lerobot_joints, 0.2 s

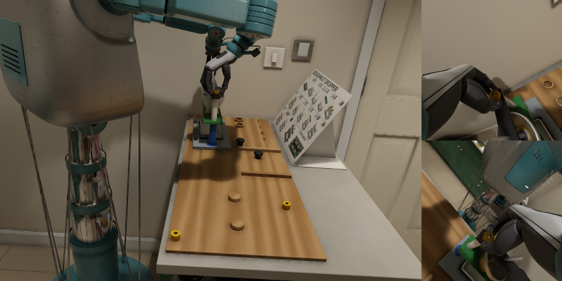R joints 81 42 -95 86 120 -86 -105, 387 -197 227, 0 0 -100, -82 57 0, 25, tips 15 24 124, 22 63 126, 4 65 126. L joints 78 -23 -89 24 43 -91 106, 564 -16 227, 0 0 -100, -57 -82 0, 22, tips 15 -28 124, 21 -64 126, 4 -65 125. Torso joints 489. Base. Camera -442 -932 532, 68 61 -41, 69 -72 7
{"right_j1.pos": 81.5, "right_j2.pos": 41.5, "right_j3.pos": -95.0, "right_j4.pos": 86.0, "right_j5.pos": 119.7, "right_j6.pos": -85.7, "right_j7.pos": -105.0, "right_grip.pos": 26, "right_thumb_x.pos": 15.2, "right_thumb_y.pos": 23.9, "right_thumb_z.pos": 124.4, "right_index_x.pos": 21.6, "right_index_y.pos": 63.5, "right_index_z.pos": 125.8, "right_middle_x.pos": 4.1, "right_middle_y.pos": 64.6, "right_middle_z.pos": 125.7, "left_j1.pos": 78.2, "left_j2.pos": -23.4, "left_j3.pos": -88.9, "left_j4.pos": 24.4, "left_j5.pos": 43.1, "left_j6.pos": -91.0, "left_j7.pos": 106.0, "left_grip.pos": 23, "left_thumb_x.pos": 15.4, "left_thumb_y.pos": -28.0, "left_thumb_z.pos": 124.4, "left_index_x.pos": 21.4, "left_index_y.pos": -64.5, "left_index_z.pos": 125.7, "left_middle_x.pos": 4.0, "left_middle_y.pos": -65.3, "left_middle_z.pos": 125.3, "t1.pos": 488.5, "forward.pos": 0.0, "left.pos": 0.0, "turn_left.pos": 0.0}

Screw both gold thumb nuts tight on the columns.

{"right_j1.pos": 81.5, "right_j2.pos": 41.5, "right_j3.pos": -95.0, "right_j4.pos": 85.9, "right_j5.pos": 119.6, "right_j6.pos": -85.7, "right_j7.pos": -105.0, "right_grip.pos": 8, "right_thumb_x.pos": 15.2, "right_thumb_y.pos": 32.2, "right_thumb_z.pos": 123.3, "right_index_x.pos": 20.5, "right_index_y.pos": 59.5, "right_index_z.pos": 124.8, "right_middle_x.pos": 4.1, "right_middle_y.pos": 60.4, "right_middle_z.pos": 124.7, "left_j1.pos": 78.2, "left_j2.pos": -23.3, "left_j3.pos": -88.9, "left_j4.pos": 24.6, "left_j5.pos": 43.1, "left_j6.pos": -91.1, "left_j7.pos": 106.1, "left_grip.pos": 7, "left_thumb_x.pos": 16.4, "left_thumb_y.pos": -39.8, "left_thumb_z.pos": 121.3, "left_index_x.pos": 20.3, "left_index_y.pos": -55.0, "left_index_z.pos": 123.1, "left_middle_x.pos": 4.7, "left_middle_y.pos": -61.9, "left_middle_z.pos": 124.2, "t1.pos": 488.6, "forward.pos": 0.1, "left.pos": 0.0, "turn_left.pos": 0.0}
